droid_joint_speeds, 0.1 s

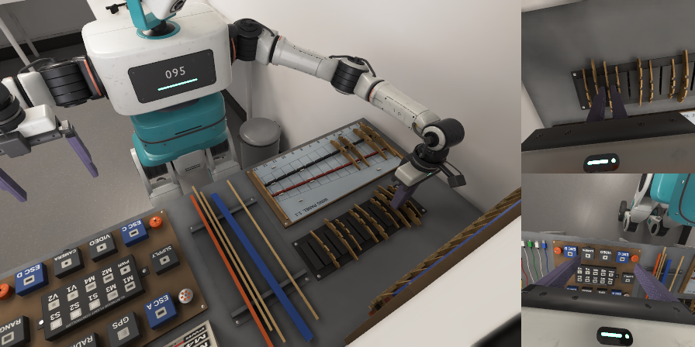R joints 116 78 -77 131 -59 114 -120, 270 -316 1052, 0 0 -100, 0 100 0, 128. L joints 76 44 -64 50 -108 95 5, 580 450 853, 1 0 -100, 4 -100 0, 13. Torso joints 314. Base. Camera 799 -117 1535, -56 30 -77, 47 88 1

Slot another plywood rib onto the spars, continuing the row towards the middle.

[0.00, 0.00, 0.00, 0.00, 0.00, 0.00, 0.00, 0.00, -0.07, -0.03, -0.01, -0.09, -0.01, -0.11, -0.06, 0.90, 0.000, 0.000, 0.000, 0.00]
